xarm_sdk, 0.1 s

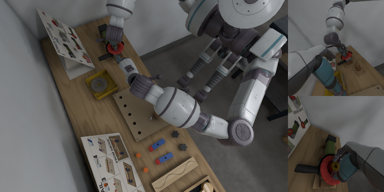R 535 -523 975, -1 -1 -100, -58 -81 1, 31, tips 19 29 153, 35 81 154, 8 81 154. L 659 -239 1102, -9 -34 -93, 17 92 -35, 119, tips 21 14 151, 30 -130 153, 6 -130 154. Base. Camera 925 154 1868, -28 -27 -92, -72 69 1
right.set_servo_cartesian([535.0, -522.9, 975.3, 179.3, -0.1, -35.4])
right.set_gripper_position(222)
right.move_thumb(18.8, 29.5, 152.9)
right.move_index(34.8, 81.3, 154.4)
right.move_middle(8.4, 80.7, 153.9)
left.set_servo_cartesian([659.5, -238.7, 1102.1, -159.3, -1.7, 169.0])
left.set_gripper_position(850)
left.move_thumb(21.3, 13.7, 151.5)
left.move_index(30.2, -129.9, 153.4)
left.move_middle(5.5, -129.9, 154.3)
base.move(0.0, 0.0, 0.0)

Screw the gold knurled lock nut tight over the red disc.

right.set_servo_cartesian([535.2, -524.3, 975.4, 178.7, 0.2, -65.4])
right.set_gripper_position(117)
right.move_thumb(25.8, 59.5, 144.9)
right.move_index(31.8, 67.3, 150.4)
right.move_middle(7.9, 67.8, 148.9)
left.set_servo_cartesian([658.7, -239.2, 1102.5, -159.2, -1.7, 169.0])
left.move_thumb(22.0, 13.6, 151.5)
left.move_index(29.5, -130.6, 152.6)
left.move_middle(5.6, -130.1, 154.3)
base.move(0.0, -0.1, 0.0)
